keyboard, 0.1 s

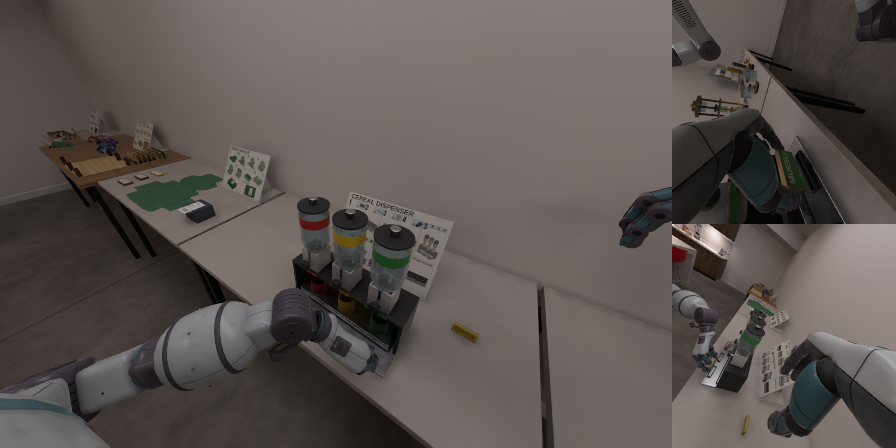R 458 204 224, -16 97 20, -58 -25 77, 67, tips 21 14 153, 30 101 155, 5 102 155. L 63 611 316, 34 78 53, -79 -7 61, 42, tips 22 -15 153, 22 -99 155, 9 -55 79. Base. Camera 689, 0 56 83, 100 0 0

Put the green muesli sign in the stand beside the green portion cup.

L> d2 f3 w1 x15
